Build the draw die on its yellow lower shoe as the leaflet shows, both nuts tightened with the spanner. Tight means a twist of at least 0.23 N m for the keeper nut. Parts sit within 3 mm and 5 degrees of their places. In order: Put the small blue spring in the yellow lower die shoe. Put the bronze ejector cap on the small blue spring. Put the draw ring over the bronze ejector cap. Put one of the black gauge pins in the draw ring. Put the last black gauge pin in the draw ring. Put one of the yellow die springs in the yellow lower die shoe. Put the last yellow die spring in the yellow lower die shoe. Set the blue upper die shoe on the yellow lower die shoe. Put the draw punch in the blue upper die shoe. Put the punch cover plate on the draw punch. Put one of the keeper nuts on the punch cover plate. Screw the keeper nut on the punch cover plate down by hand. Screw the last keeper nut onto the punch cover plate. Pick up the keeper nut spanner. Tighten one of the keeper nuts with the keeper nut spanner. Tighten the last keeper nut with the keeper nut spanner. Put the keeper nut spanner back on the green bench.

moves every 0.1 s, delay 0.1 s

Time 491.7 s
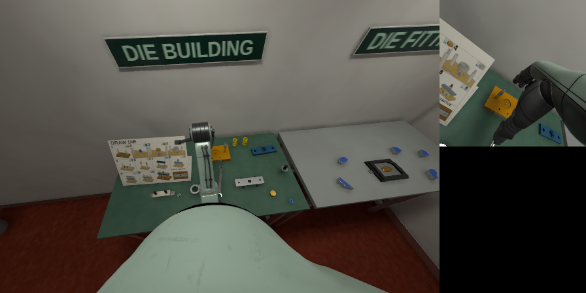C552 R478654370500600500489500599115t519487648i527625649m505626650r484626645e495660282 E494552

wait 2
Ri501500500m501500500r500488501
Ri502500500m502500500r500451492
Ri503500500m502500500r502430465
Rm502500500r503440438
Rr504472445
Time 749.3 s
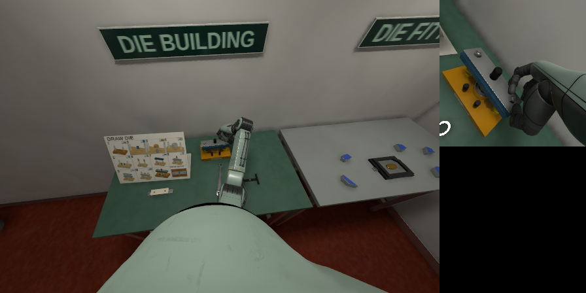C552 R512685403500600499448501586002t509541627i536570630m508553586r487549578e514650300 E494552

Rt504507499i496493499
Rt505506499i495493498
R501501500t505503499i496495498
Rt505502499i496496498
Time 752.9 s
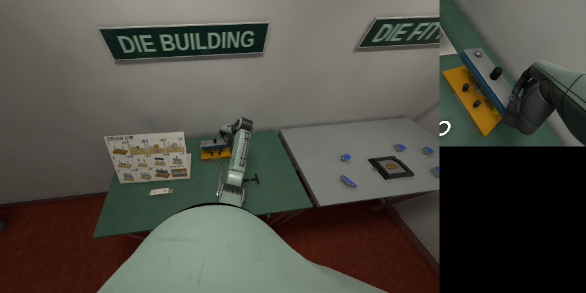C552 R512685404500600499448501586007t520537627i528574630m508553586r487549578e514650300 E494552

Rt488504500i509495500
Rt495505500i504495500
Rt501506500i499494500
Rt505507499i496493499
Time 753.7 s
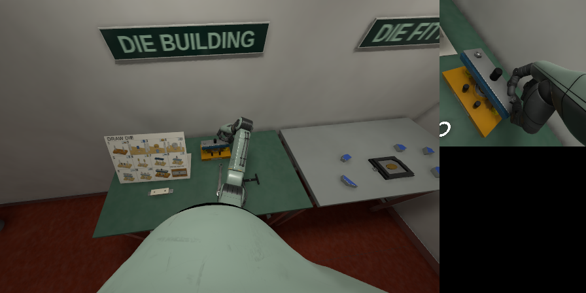C552 R512685404500600499448501586000t513544628i534568630m508553586r487549578e514650300 E494552

Rt506502499i495497498
Rt507502498i495497498
Rt507503498i495496498
Rt507503498i496496498
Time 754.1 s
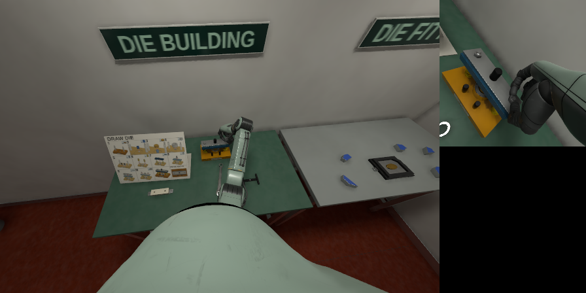C552 R512685404500600499448501586001t518541628i528570631m508553586r487549578e514650300 E494552

Rt506504498
Rt503499499i498500499
Rt502498499i499502499
Rt502497499i499504499
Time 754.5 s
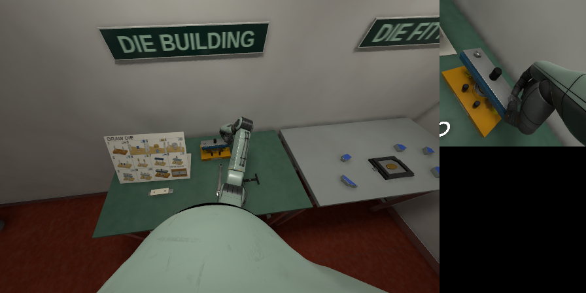C552 R512685404500600499448501586004t522539627i524572630m508553586r487549578e514650300 E494552

Rt499498500i501503500
Rt494499500i506501500
Rt488501500i510497500
Rt488504500i511495500
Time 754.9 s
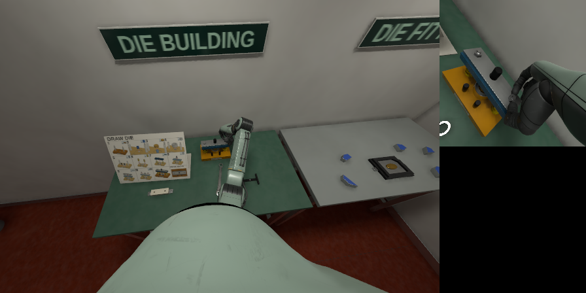C552 R512685404500600499448501586006t517538627i530574630m508553586r487549578e514650300 E494552

Rt492505500i506495500
Rt499506500i501494500
Rt504506499i497493499
Rt505506499i495493499
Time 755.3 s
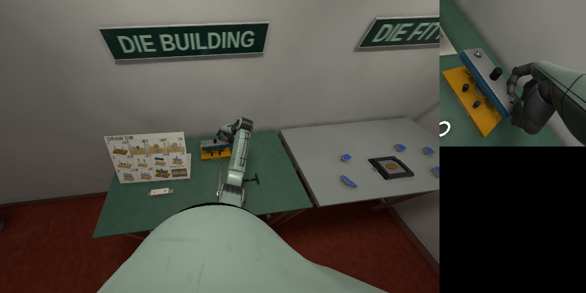C552 R512685404500600499448501586000t510543627i536568630m508553586r487549578e514650300 E494552

Rt505504499
Rt505503499i496496498
Rt506502498i496496497
R501502500t506502498i495496497
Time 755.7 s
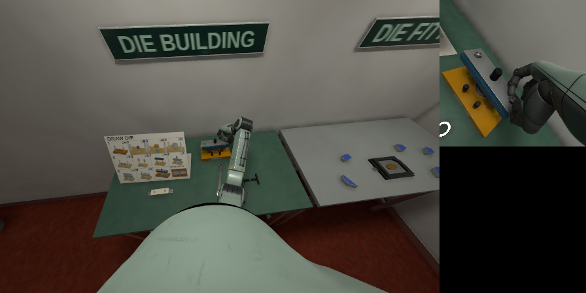C552 R512685404500600499448501586000t513543628i533568631m508553586r487549578e514650300 E494552

Rt507502498i495497498
Rt507503498i495497498
Rt507503498i495496498
Rt507504498
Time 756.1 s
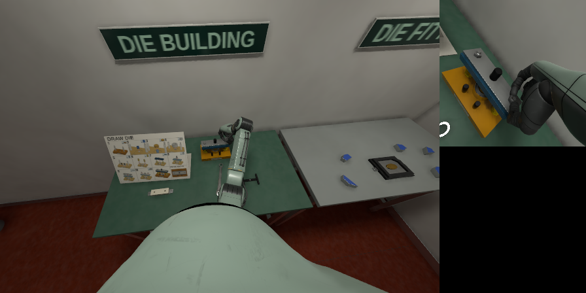C552 R512685404500600499448501586002t519540628i526570630m508553586r487549578e514650300 E494552

hold
Rt502499500i499501500
Rt502497499i500504500
Rt501497499i500504500
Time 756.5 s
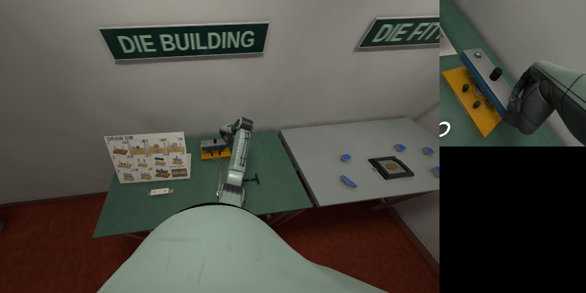C552 R512685404500600499448501586005t522538628i524572630m508553586r487549578e514650300 E494552

Rt496499499i504503500
Rt490501500i508499500
Rt487503500i511496500
Rt490504500i508495500
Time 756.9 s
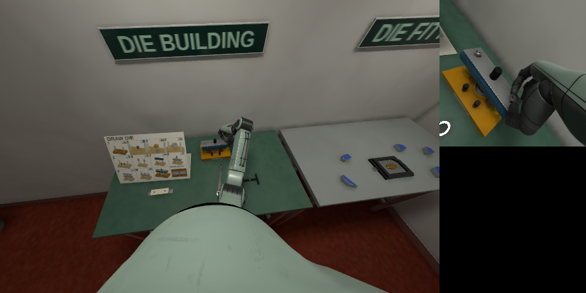C552 R512685404500600499448501586005t514538627i532572629m508553586r487549578e514650300 E494552

Rt496505500i503495500
Rt502506500i498494500
Rt505507499i496493499
Rt506504499
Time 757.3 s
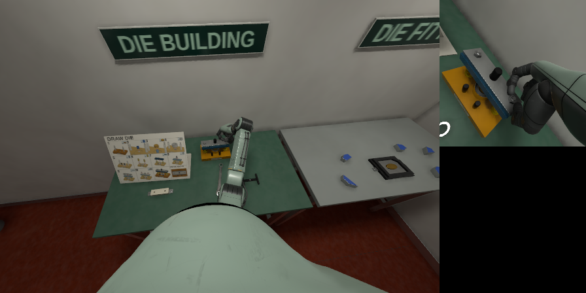C552 R512685404500600499448501586000t511544627i535568630m508553586r487549578e514650300 E494552

Ri496495498
Ri496496498
Rt506502499i495496498
Rt508502498i495496497
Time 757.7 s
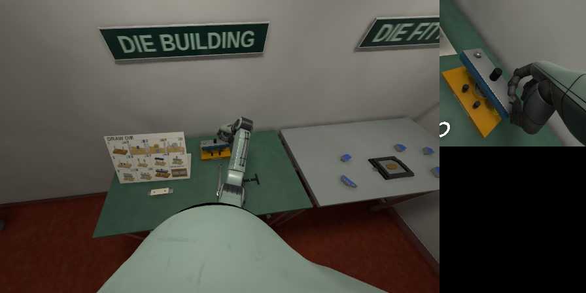C552 R512685404500600499448501586000t512543628i532569631m508553586r487549578e514650300 E494552

Rt509502498i495496497
Rt509503498i495496498
Rt507504498i496496498
Rt506504498
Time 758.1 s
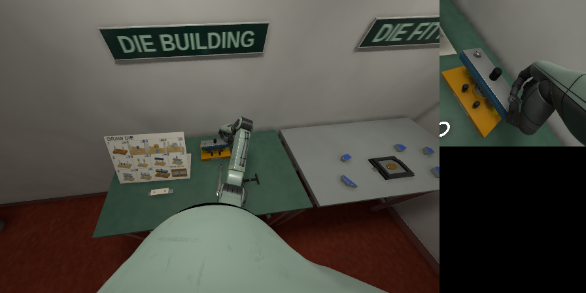C552 R512685404500600499448501586002t520540628i527570630m508553586r487549578e514650300 E494552

Rt503499500i498500500
Rt502498500i499503500
Rt501497500i499504500
Rt498498499i502503500
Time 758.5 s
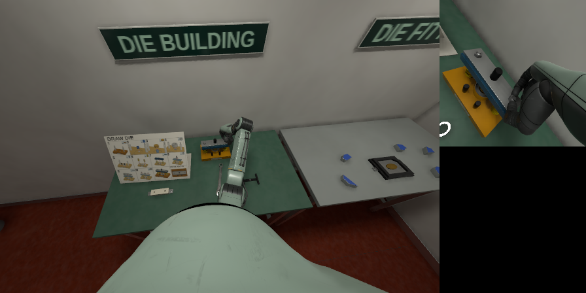C552 R512685404500600499448501585005t523538628i524572630m508553586r487549578e514650300 E494552

Rt492499499i506501500
Rt488502500i510498500
Rt488504500i510495500
Rt494505500i506495500
